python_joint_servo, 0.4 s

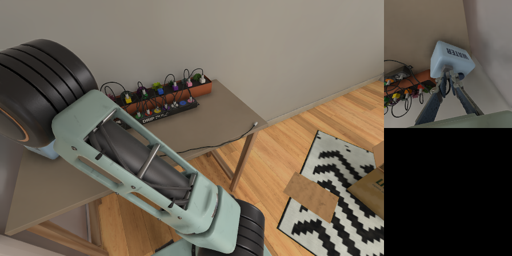R joints -45 40 2 67 -34 57 70, 599 419 941, 56 -6 -83, 14 99 2, 11. Torso joints 210. Base. Camera -8 100 1348, 63 -30 -71, -43 -90 0
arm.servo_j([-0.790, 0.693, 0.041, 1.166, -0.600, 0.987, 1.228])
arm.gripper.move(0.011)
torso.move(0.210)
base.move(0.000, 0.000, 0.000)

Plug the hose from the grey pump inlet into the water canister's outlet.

arm.servo_j([-0.688, 0.624, 0.119, 1.310, -0.579, 0.812, 1.010])
arm.gripper.move(0.000)
